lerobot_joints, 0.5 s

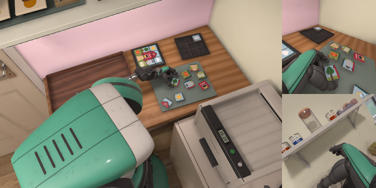R joints 13 9 3 134 26 -52 66, 518 -148 378, 60 78 -15, 79 -56 26, 96, tips 15 -12 123, 21 106 124, 4 106 125, -13 107 122, -28 104 102. L joints -46 13 43 120 50 -32 45, 290 502 29, 63 -31 -71, -45 -89 0, 41, tips 15 -8 125, 15 -85 126, 6 -43 74, -10 -40 66, -21 -39 59. Torso joints 326. Base. Camera 152 -181 1096, -4 50 -87, 100 -4 -7
{"right_j1.pos": 12.7, "right_j2.pos": 8.9, "right_j3.pos": 2.6, "right_j4.pos": 134.1, "right_j5.pos": 26.4, "right_j6.pos": -52.1, "right_j7.pos": 65.7, "right_grip.pos": 100, "right_thumb_x.pos": 15.0, "right_thumb_y.pos": -12.0, "right_thumb_z.pos": 123.1, "right_index_x.pos": 21.1, "right_index_y.pos": 105.6, "right_index_z.pos": 124.2, "right_middle_x.pos": 4.0, "right_middle_y.pos": 106.3, "right_middle_z.pos": 125.3, "right_ring_x.pos": -12.5, "right_ring_y.pos": 106.7, "right_ring_z.pos": 121.6, "right_little_x.pos": -28.1, "right_little_y.pos": 104.4, "right_little_z.pos": 102.2, "left_j1.pos": -45.5, "left_j2.pos": 13.2, "left_j3.pos": 43.4, "left_j4.pos": 120.4, "left_j5.pos": 49.9, "left_j6.pos": -32.0, "left_j7.pos": 45.2, "left_grip.pos": 43, "left_thumb_x.pos": 14.8, "left_thumb_y.pos": -7.9, "left_thumb_z.pos": 124.8, "left_index_x.pos": 15.1, "left_index_y.pos": -84.7, "left_index_z.pos": 125.5, "left_middle_x.pos": 6.1, "left_middle_y.pos": -43.5, "left_middle_z.pos": 73.8, "left_ring_x.pos": -9.8, "left_ring_y.pos": -40.4, "left_ring_z.pos": 66.2, "left_little_x.pos": -21.0, "left_little_y.pos": -39.4, "left_little_z.pos": 59.4, "t1.pos": 325.5, "forward.pos": 0.0, "left.pos": 0.0, "turn_left.pos": 0.0}

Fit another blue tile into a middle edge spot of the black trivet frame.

{"right_j1.pos": 12.7, "right_j2.pos": 8.9, "right_j3.pos": 2.6, "right_j4.pos": 134.1, "right_j5.pos": 26.4, "right_j6.pos": -52.1, "right_j7.pos": 65.7, "right_grip.pos": 100, "right_thumb_x.pos": 14.9, "right_thumb_y.pos": -12.0, "right_thumb_z.pos": 123.1, "right_index_x.pos": 21.1, "right_index_y.pos": 105.6, "right_index_z.pos": 124.3, "right_middle_x.pos": 3.9, "right_middle_y.pos": 106.3, "right_middle_z.pos": 125.3, "right_ring_x.pos": -12.6, "right_ring_y.pos": 106.7, "right_ring_z.pos": 121.6, "right_little_x.pos": -28.1, "right_little_y.pos": 104.3, "right_little_z.pos": 102.2, "left_j1.pos": -45.0, "left_j2.pos": 13.2, "left_j3.pos": 42.8, "left_j4.pos": 119.6, "left_j5.pos": 49.4, "left_j6.pos": -32.0, "left_j7.pos": 45.1, "left_grip.pos": 34, "left_thumb_x.pos": 14.8, "left_thumb_y.pos": -12.3, "left_thumb_z.pos": 124.8, "left_index_x.pos": 15.1, "left_index_y.pos": -75.9, "left_index_z.pos": 125.6, "left_middle_x.pos": 6.1, "left_middle_y.pos": -44.0, "left_middle_z.pos": 73.2, "left_ring_x.pos": -9.8, "left_ring_y.pos": -40.7, "left_ring_z.pos": 65.8, "left_little_x.pos": -20.7, "left_little_y.pos": -39.5, "left_little_z.pos": 59.4, "t1.pos": 325.5, "forward.pos": 0.0, "left.pos": -0.1, "turn_left.pos": 0.0}
